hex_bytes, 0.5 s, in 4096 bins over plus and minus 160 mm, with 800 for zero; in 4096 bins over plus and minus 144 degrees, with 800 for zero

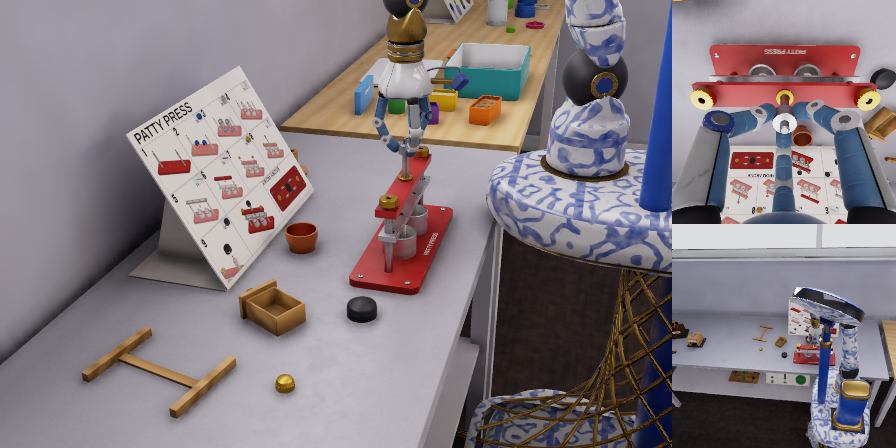R 106 471 1242, 1 100 -1, -75 1 -67, 21, tips 0 -18 146, 17 9 146, -16 9 146. Base. Camera 669, -1 45 89, 100 3 0

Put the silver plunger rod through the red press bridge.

7FF8048BA801801807F4D800800800800800800800800800800800800
